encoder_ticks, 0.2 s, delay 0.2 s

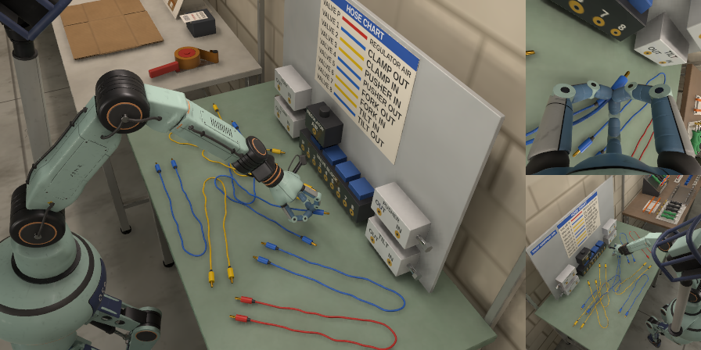R joints -16 26 101 97 -19 -14, 630 109 88, 68 -11 -73, 13 -95 27, 2, tips 0 -10 132, 6 3 128, -8 6 132. Torso joints 220. Base. Camera 485 -798 1105, 1 72 -70, 100 -2 0
1867,2345,3195,3150,1832,1893,2,0,-10,132,6,3,128,-8,6,132,220,0,0,2048

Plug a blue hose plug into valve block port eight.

1980,2350,3201,3149,2133,1688,0,0,-4,128,1,1,126,0,0,126,220,0,0,2048
